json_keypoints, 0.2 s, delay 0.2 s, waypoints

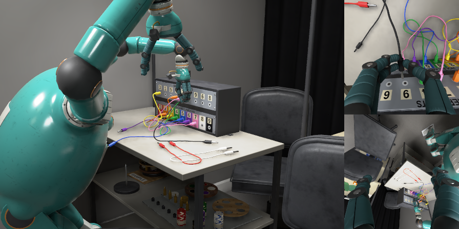R 280 -402 392, 25 25 -94, -83 55 -7, 126, tips 0 -75 146, 12 74 147, -12 74 147. L 553 261 168, 3 2 -100, -20 98 1, 6, tips 0 10 144, 12 -13 146, -12 -13 147. Base. Camera -17 -1315 490, 30 92 -23, 95 -31 0
{"right": {"points": [250.6, -431.8, 504.8, 340.6, -442.9, 397.6, 219.5, -361.9, 387.0], "thumb": [0.0, -74.9, 145.6], "index": [11.5, 73.6, 146.7], "middle": [-11.5, 73.6, 146.7]}, "left": {"points": [548.9, 259.1, 287.8, 550.4, 273.9, 168.0, 555.6, 248.7, 167.7], "thumb": [0.0, 10.3, 144.0], "index": [11.5, -12.6, 146.0], "middle": [-11.5, -12.6, 146.6]}, "base": [0.0, 0.0, 0.000]}

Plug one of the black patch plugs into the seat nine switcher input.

{"right": {"points": [250.2, -431.1, 504.9, 340.2, -443.4, 397.7, 219.9, -361.2, 386.9]}, "left": {"points": [565.3, 267.9, 275.5, 569.7, 280.3, 155.8, 573.6, 260.7, 155.6], "thumb": [0.0, -17.3, 126.4], "index": [11.5, 10.3, 135.0], "middle": [-11.5, 12.5, 133.6]}, "base": [0.2, 0.1, 0.000]}
